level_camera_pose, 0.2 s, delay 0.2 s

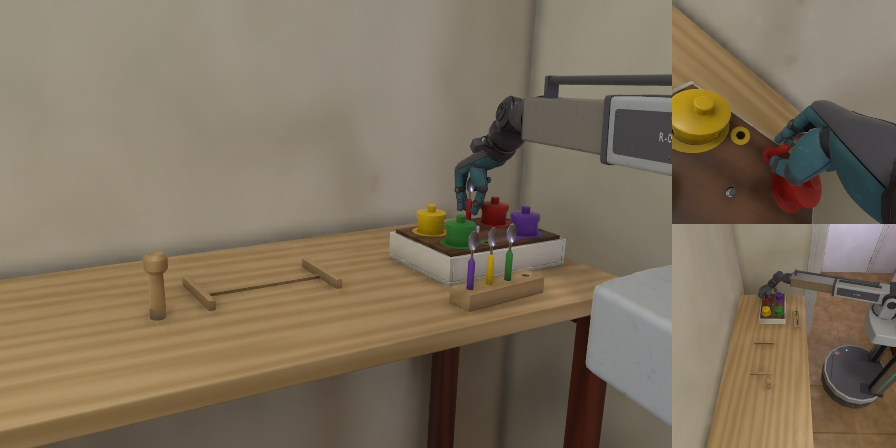R 284 367 1519, -1 100 0, -48 -1 88, 19, tips 15 29 122, 24 63 123, 6 64 123, -8 29 67, -18 30 59. Base. Camera 464, 0 26 97, 100 -2 0
R571592630499600500452499588019t500500500i500500500m500500500r500500500l500500500 B500500500

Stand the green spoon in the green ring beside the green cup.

R571585630499600500452499588029t500494500i500508500m500507500r499502510l501500510
